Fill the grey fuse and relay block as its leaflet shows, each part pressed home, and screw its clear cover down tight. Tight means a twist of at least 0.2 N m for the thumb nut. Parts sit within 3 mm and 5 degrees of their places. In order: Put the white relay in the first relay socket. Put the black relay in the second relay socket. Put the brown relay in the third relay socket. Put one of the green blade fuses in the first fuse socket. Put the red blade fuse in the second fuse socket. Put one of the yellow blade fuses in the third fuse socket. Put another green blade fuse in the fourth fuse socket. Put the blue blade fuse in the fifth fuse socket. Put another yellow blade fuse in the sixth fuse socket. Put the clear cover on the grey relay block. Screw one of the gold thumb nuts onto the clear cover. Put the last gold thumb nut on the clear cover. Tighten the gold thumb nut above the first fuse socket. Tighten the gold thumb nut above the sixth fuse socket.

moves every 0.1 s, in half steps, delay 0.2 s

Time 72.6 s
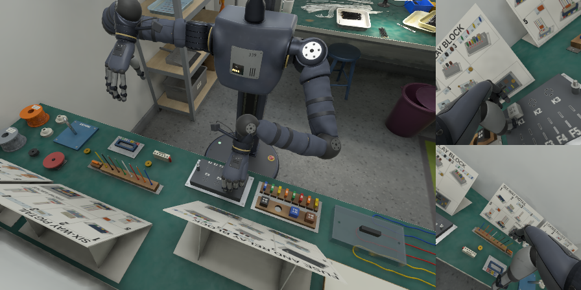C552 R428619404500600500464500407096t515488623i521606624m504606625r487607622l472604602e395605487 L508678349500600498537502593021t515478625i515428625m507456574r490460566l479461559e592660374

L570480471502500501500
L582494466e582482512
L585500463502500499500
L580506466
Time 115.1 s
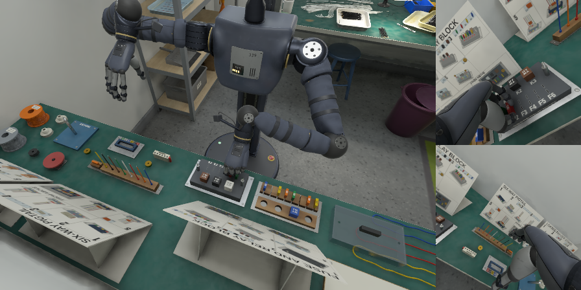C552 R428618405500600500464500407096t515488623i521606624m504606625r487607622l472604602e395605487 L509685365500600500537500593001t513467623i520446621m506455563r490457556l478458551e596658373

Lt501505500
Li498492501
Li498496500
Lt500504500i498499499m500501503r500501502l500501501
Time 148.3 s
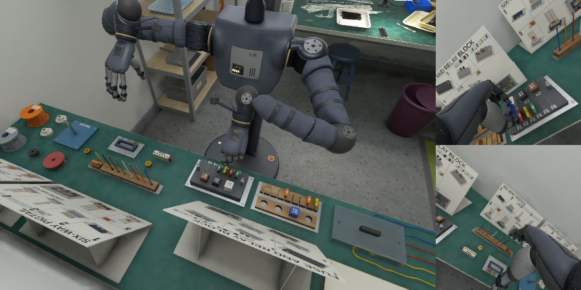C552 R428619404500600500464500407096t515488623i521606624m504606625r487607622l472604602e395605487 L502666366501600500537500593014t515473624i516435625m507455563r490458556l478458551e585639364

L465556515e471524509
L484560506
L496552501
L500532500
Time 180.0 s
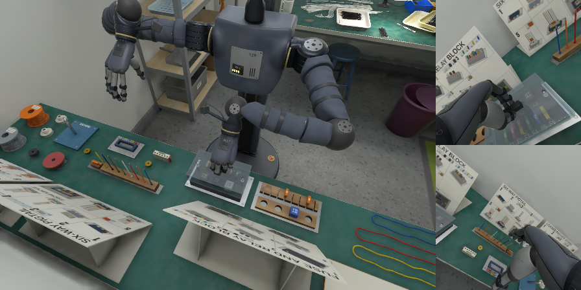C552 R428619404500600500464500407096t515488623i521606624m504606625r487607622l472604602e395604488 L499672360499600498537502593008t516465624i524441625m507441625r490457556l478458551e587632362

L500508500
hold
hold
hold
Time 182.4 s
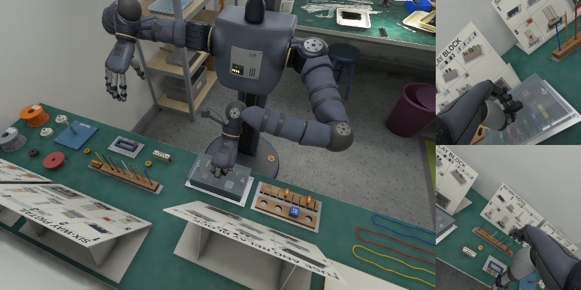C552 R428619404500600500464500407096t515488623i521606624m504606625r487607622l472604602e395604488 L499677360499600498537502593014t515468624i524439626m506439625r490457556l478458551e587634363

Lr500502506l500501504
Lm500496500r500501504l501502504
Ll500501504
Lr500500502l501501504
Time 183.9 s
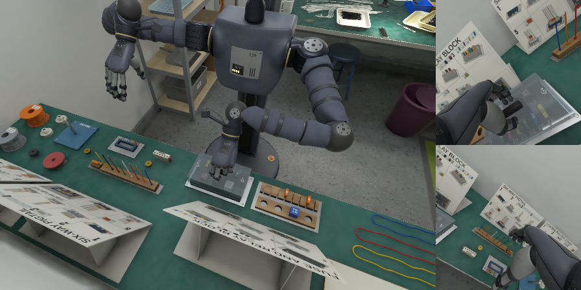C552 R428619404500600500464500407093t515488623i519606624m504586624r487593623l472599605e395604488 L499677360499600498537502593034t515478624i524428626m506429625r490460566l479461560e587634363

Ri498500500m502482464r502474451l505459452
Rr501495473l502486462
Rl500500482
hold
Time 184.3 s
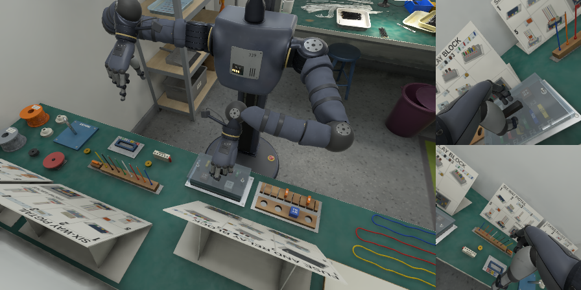C552 R428619404500600500464500407072t515488623i516605624m506544576r490540569l478538565e395604488 L499677360499600498537502593034t515478624i524428626m506429625r490460566l479461560e587634363

Rr500500498l501500498 Lt500495500i499506500m500505500
Rl501501499
Rr500501499 L500498500i500506500m500505500
Lt500496500i500506500m500505500
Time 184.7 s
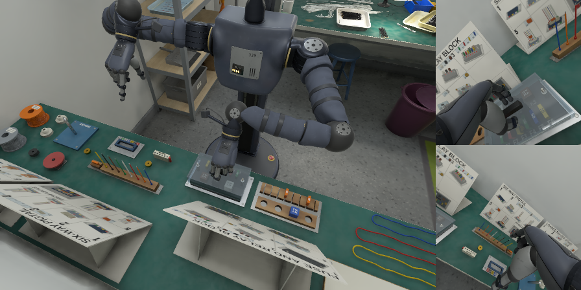C552 R428619404500600500464500407072t515488623i515605624m506543575r490540566l479539560e395604488 L499677360499600498537502593027t515475624i523433626m506432625r490460566l479461560e587634363

Lt500496500i500506500m500505500
Lt500496500i500506500m500505500
Lt500496500i500506500m500505500
Lt499496500i500506500m500505500
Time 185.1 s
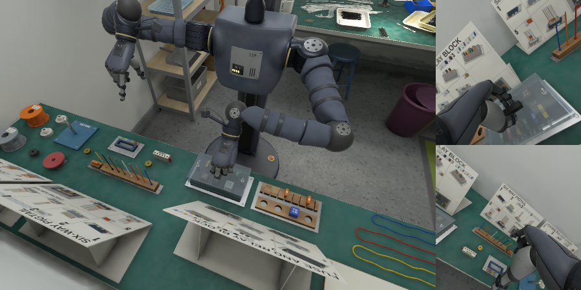C552 R428619404500600500464500407072t515488623i516605624m506543575r490540566l479539560e395604488 L499676360499600498537502593016t516470624i524439626m506438625r490460566l479461560e587634363

Lt499496500i500501499m500505500
Lt500501500m500505500
Lt500494498i499506498m500502498
Lt502483494i498512497m499507496r500500498l500500498
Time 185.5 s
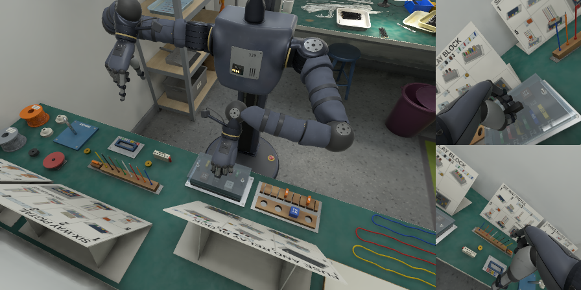C552 R428619404500600500464500407072t515488623i515605624m506543575r490540566l479539560e395604488 L499676360499600498537502593012t515469625i524442626m507442626r490460566l479461560e587634363

Lt503473489i497515495m499511493r500500497l501500497
Lt503471488i497516494m499512494
Lr500500497l501499497
Lr500500497
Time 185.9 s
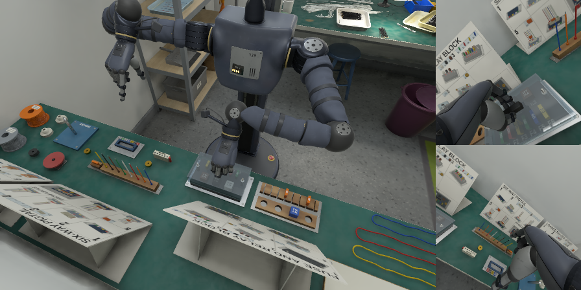C552 R428619404500600500464500407072t515488623i516605624m506543575r490540566l479539560e395604488 L499676360499600498537502593008t515467624i524444626m506443625r490460563l479461557e587634363

Ll500500497
Lr500500497l500500498
hold
Li495516493r500499497l500499498
hold
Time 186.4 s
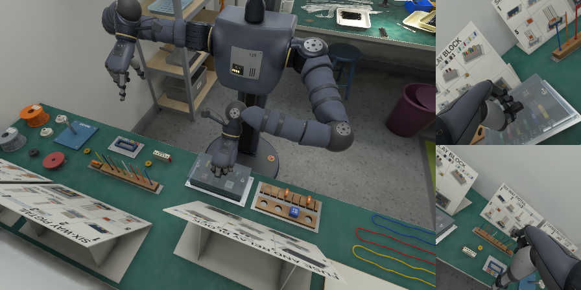C552 R428619404500600500464500407072t515488623i515605624m506543575r490540566l479539560e395604488 L499676360499600498537502593008t515467624i525444626m506443625r490460559l479460553e587634363

hold
Rt500508501i500492501 L501496502r500499499l500499499
Rt500512501i500489501 L502492501
Rt500512501i500487501 L500486500
Rt500513500i500487500 L501478502r499499499l500499499
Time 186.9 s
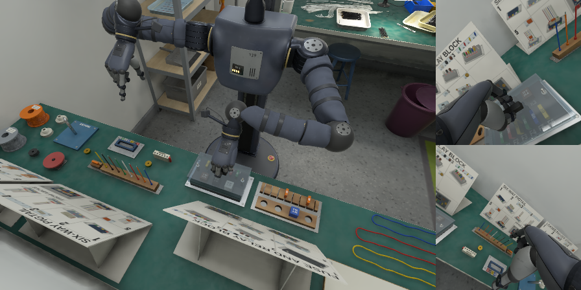C552 R428619404500600500464500407061t515495624i516598625m506543575r490540566l479539560e395604488 L499676360499600498537502593008t515467624i524444626m506443625r490458557l478459552e587634363

Rt500513500i500486500 L501462502e499476496
R504502499t500513500i500487500 L502448501e497470495
R523512490t500512500i500489500 L502436499e500462494
R546526477t500504500i500495500 L509434496
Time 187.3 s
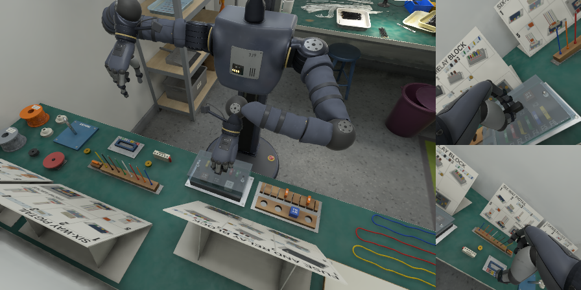C552 R428619404500600500464500407037t515510624i516581625m506543575r490540566l479539560e395604488 L499668360499600498537502593008t515467624i524444626m506443625r490458556l478458551e587630362

R565536466t500502500i500497500 L537454485
R579544459t500502500 L569478473
R586546457t500503500 L592492467
R588546458i500497500 L600498467
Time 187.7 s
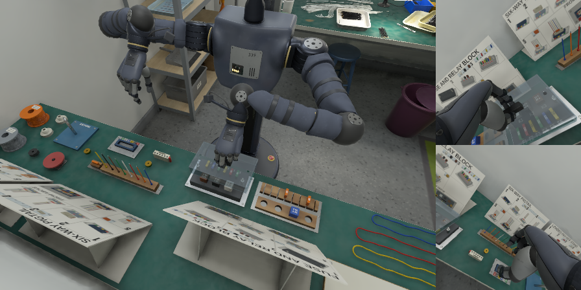C552 R441626398500600500464500407028t515516624i516575625m506543575r490540566l479539560e396602475 L507659357499600498537502593008t515467624i524444626m506443625r490458556l478458551e595625362

R586546459t501512498i501487498m500500498r500500498l500500498 L601498465e612494537
R584548458t500505500i500496500m500500499r500500499l500499500e531490407 L599500465e610490546
R582548458t499499500i499503500m500501500r500500501 L599498465
R584546458m500500501r500500501l500500501 L600498467
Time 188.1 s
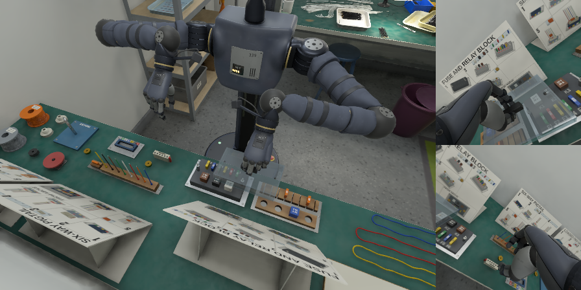C552 R460637388500600500464500407015t516525624i516567624m506543573r490540565l479539559e401600455 L528658349498600498537502593008t515467624i524444626m506443625r490458556l478458551e619624370

R584546458m500500501 L601500465
R584548458 L601500465
R582548458498502499500 L599498465
R582546458 L599498465
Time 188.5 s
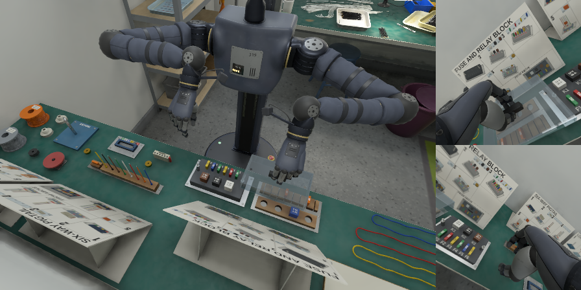C552 R481649378500600501463500407024t515520624i515574625m506543574r490540566l479539560e413602434 L553659341499600498537502593008t515467624i524444626m506443625r490458556l478458551e639622384

R583546460 L598498466
R581546460 L594498467
R577546461 L573498474t504473489i497517493m499511495r500499500
R570546463 L551498481
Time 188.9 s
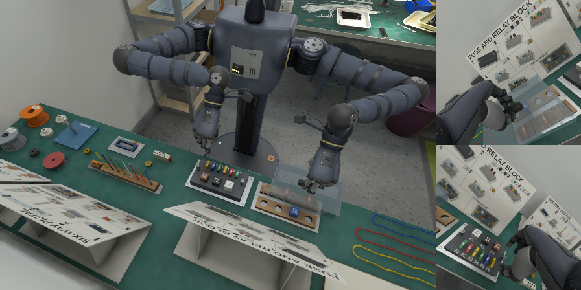C552 R499659368500600500463500407024t515519624i515574625m506543574r490540566l479539560e429606418 L574658333498600498537502593008t515467624i524444626m506443625r490458556l478458551e651619399

R552554475 L525498490498500499500
R533560484 L507500498
R514560493
R502552499
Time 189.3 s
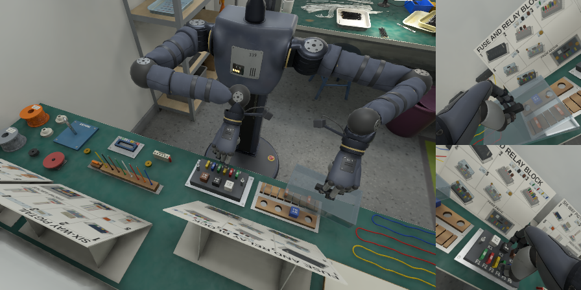C552 R509669363500600500463500407024t515519624i515574625m506543574r490540566l479539560e441612410 L579659331498600497537503593008t514467624i526445626m506443625r490457556l478458551e654618403

R500532500
R500514500 Lt506473489i494516493m499512494
R500504500
hold
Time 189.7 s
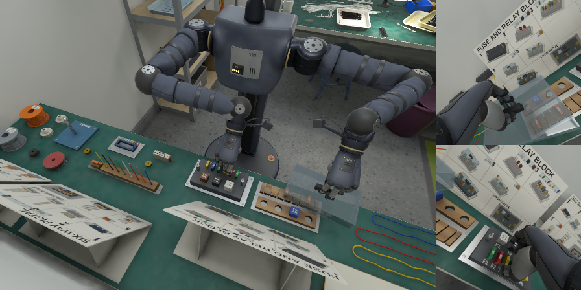C552 R510677363500600500463500407024t515519624i515574625m506543574r490540566l479539560e442617410 L579659331498600497537503593008t514467624i526445626m506443625r490457556l478458551e654618403

R499500502
hold
hold
R499520502
R501538504500498500500t500504500i500497500
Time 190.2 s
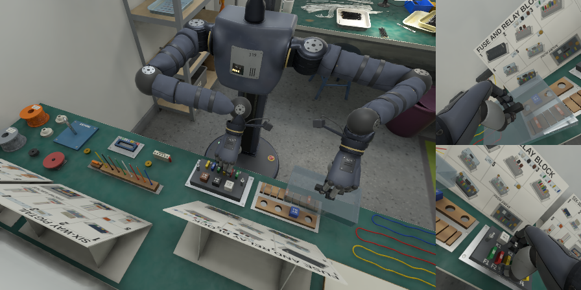C552 R510678363500600500463500407024t515519624i515574625m506543574r490540566l479539560e442617410 L579659331498600497537503593008t515467624i524445626m506443625r490457556l478458551e654618403

R501536504t500505500i500496500
R500522500 Li495518492
R500510500t500504500i500496500
Rt500504500i500496500
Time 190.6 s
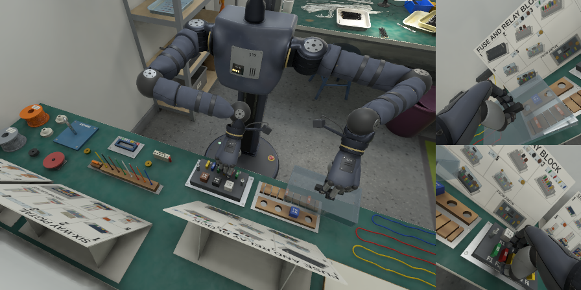C552 R510684363500600500464500407019t515523624i515571625m506543574r490540566l479539560e442620409 L579659331498600497537503593008t515467624i524445626m506443625r490457556l478458551e654618403

R499500502i500496500 Li502518492m500509496
Rt500504500i500499500 Lt503472489m501506497
Rt501506499i501494499
Rt502520494i503479494m500500497r500500498l500500498 Lt501472489i500519491m500507496
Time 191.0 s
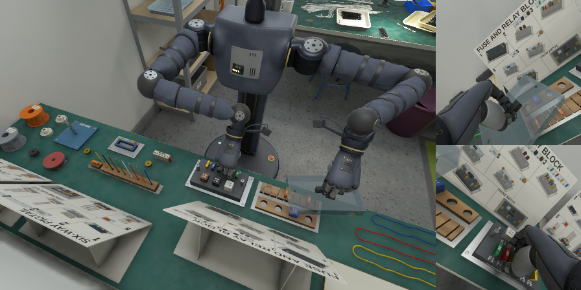C552 R510685363500600500464500407014t515527624i515569625m506543574r490540566l479539560e442621409 L579659331498600497537503593008t517467624i520443626m506445625r490457556l478458551e654618403

R500500500t504533486i506466485r500500497l501500497
Rt504537483i506463482m500500497r500500497
Rt504538482i507462481m500500497r500500497l501501497 Lt504472489i493514494m498512494
Ri507463482m500500497r500500497
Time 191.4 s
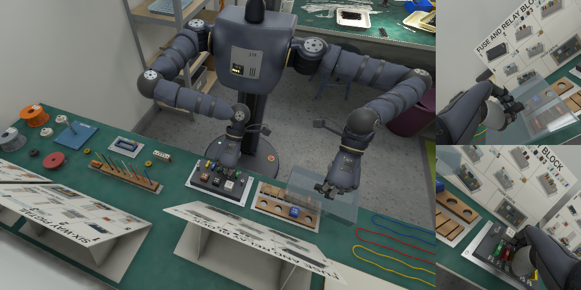C552 R510685363500600500464500407011t515529624i515566625m506543572r490540564l479539557e442621409 L579659331498600497537503593008t513468624i528448624m507442625r490457556l478458551e654618403

Rm500500497r500500497l500500498
R500498500m500500497r500500497l500500498 Lt508471488
R500496500
Rm500500497r500501497l500501498 Li493514493
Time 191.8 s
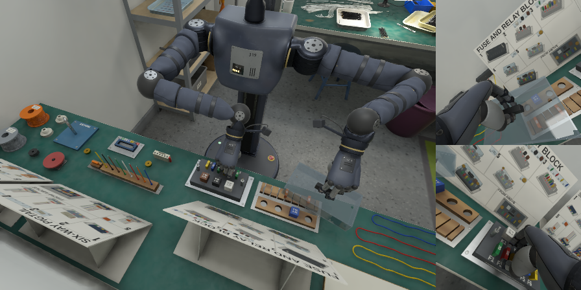C552 R510685364500600500464500407011t515530624i516567625m507543568r490540560l479540555e442621409 L579659331498600497537503593008t513468624i527448625m506442625r490457556l478458551e654618403

hold
hold
R500498500m500501498r500501499l500501498
R500500500t503529488i504470488l500501499 Li495517492m500510495
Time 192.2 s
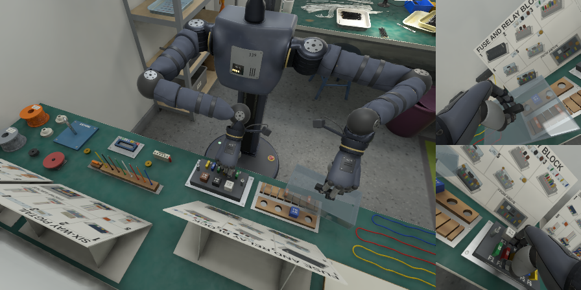C552 R510685364500600500464500407011t515529624i516566625m507543565r490541557l479541552e442620409 L579659331498600497537503593008t515468624i525445625m505443625r490457556l478458551e654618403

Rt501510497i501489497m500500501l500500501
Rt500499500i499501500r500499501l500499501
Rt499498500i498502500m500499501
Rt499498500i499503500 Lm500506497
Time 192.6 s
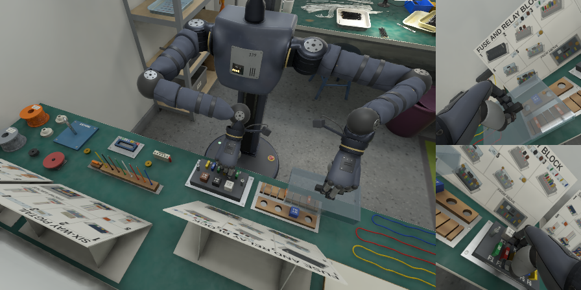C552 R510685364500600500463500407012t516528624i518567625m507544564r490542557l478541552e442621409 L579658331499600497537503593008t516467624i519444626m506445624r490457556l478458551e654618403

Rt500497500i500504500
Rt500494500i499505500m500500504r500500502l501499503 Lt503472488
Rt500495500i499502500m500500506r499501505l501499504
Rt500498500i499499500m500500506l500499503
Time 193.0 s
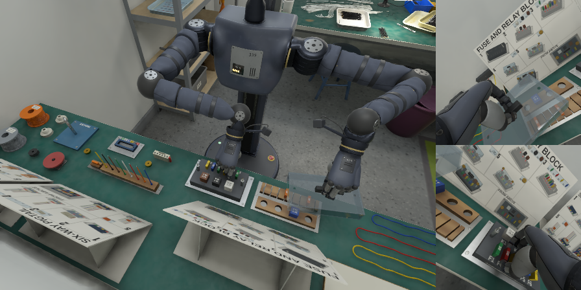C552 R510685363500600500464500407017t515525624i516571625m507543565r491541558l478540552e442621409 L579659331498600497537503593008t517467624i518444626m506446624r490457556l478458551e654618403

Ri499499500m500500505r500500503l500500502 Lt502472489
Rm500500504r500500502l500500502
Rr500500502
Rr500500502l500500502
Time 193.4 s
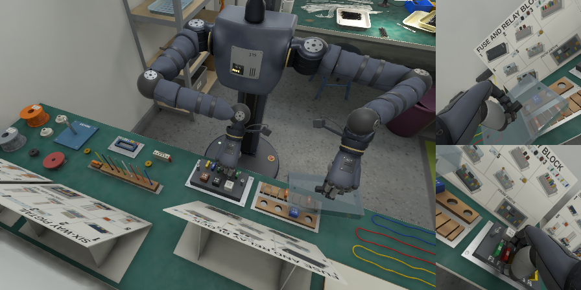C552 R510685363500600500464500407021t515522624i515572625m507543573r490541563l478539557e442621409 L579659331498600497537503593008t516467624i518444626m506445624r490457556l478458551e654618403

R500496500r500500502 Lt501472489m500506498
R500474500l501500501
R498448501r500499501l501500501
R490434506r500499501
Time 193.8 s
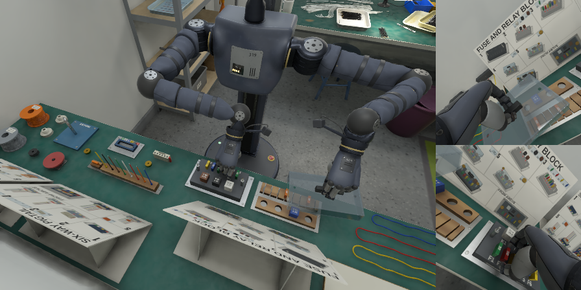C552 R510684363500600500464500407021t515522624i515572625m507543574r490541565l478539559e442619409 L579659331498600497537503593008t515467624i518444626m506445625r490457556l478458551e654618403

R480432511 L495498503m500508496
R457446521 L475498510500502500500
R431462531 L450498517502504501500
R415472537 L427498526502506501500
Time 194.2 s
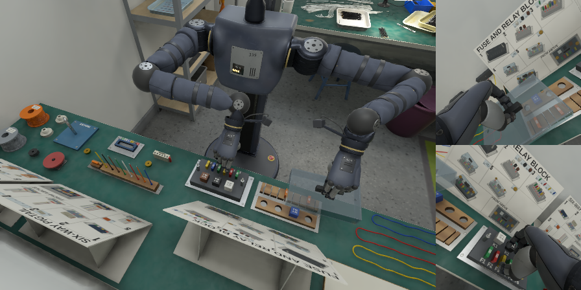C552 R507670365500600499464499407021t515522624i515572625m507543574r490540566l479539559e436611413 L578659332498600497537503593008t514467624i518444626m506444625r490457556l478458551e653618402

R410474540 L411496532499506502500e466508449
R410476542 L406496533499506502500e457508443
R410476542 L406496533501506502500e448512438
R410476540 L406498533501506502500e442512439
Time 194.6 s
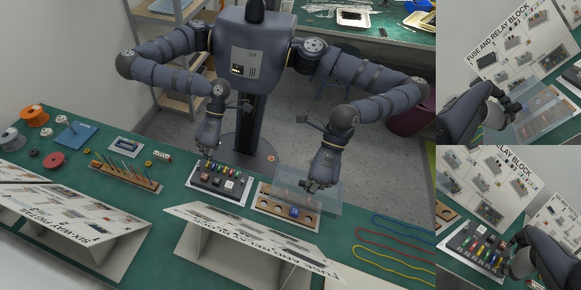C552 R486663374500600499464499407021t515522624i515572625m507543574r490540566l479539559e419608426 L559658338497600498542503591008t513467624i519444625m507444625r490457556l478458551e646621391

R410476540 L406498533501506502500t502473489i501519491m499508496e436510439
R410474542 L406500535502508501500e433510440
R410474542 L406498535500508500500e426510443
R410474540 L406496533499506502500e421508448
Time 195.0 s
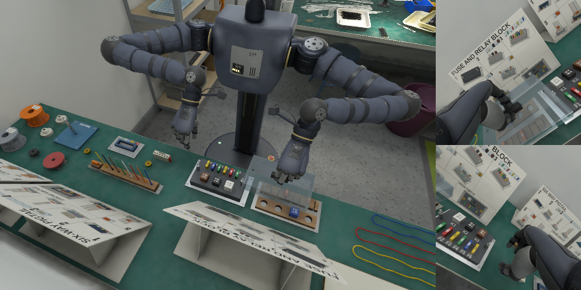C552 R469659382500600499464499407021t515522624i515572625m507543574r490540566l479539559e404606447 L541658344496600499545502589008t513467624i518444625m506444625r490457556l478458551e632623378

R410476542 L408498533501506502500e417506453
R410476542 L408500533501508502500
R412476541 L408498533499508502500
R413476539 L411500532501506502500
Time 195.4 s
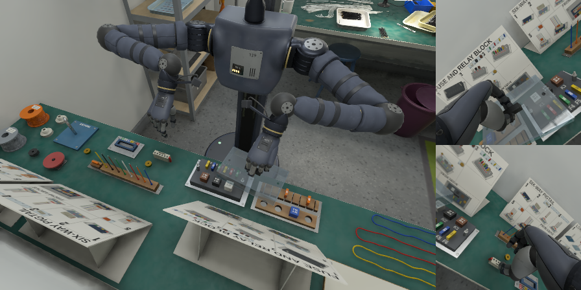C552 R446652392500600499464500407021t515522624i515572625m507543574r490540566l479539559e396608471 L518658353494600500551502586008t512467624i518445625m506444625r490457556l478458551e613625367

R417476538 L420506528501506502500
R436482530 L440526521
R457490521 L463546515
R479494509 L484552506e485524502
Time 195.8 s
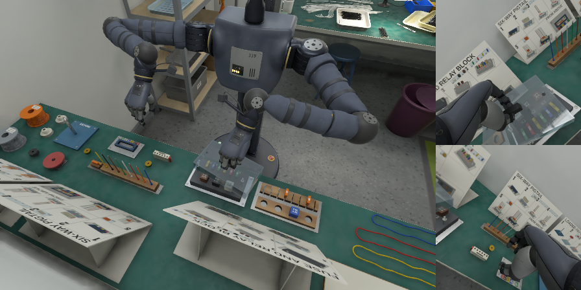C552 R430648399500600499464499407021t515522624i515572625m507543574r490540566l479539559e395611491 L502659358493600501554503584008t512467624i518445625m506444625r490457556l478458551e596627363

R495498503 L496546501e499518504
L502530499
L502514501
L500502500
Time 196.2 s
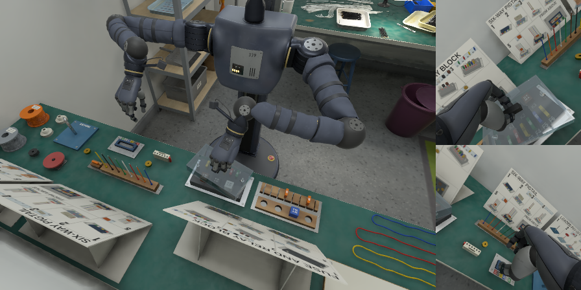C552 R426647401500600500464500407021t515522624i515572625m507543574r490540566l479539559e395612494 L498670359493600501555502584008t511467624i518445625m506444625r490457556l478458551e594632363

hold
hold
hold
hold
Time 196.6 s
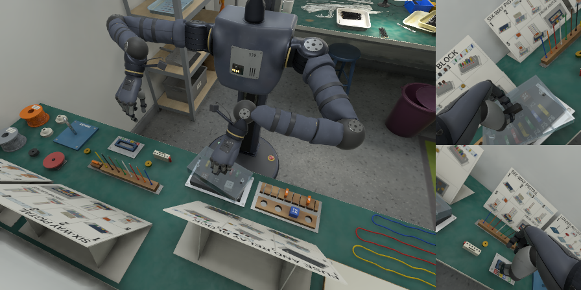C552 R426647401500600500464500407021t515522624i515572625m507543574r490540566l479539559e395612494 L498671359493600501554503584008t511467624i518445625m506444625r490457556l478458551e594632363

L499498502499488498500
L499498502499476498500
L498498501499472496500
L498500501499472496500
L498498501499482498500t506473489i502518492m499509495
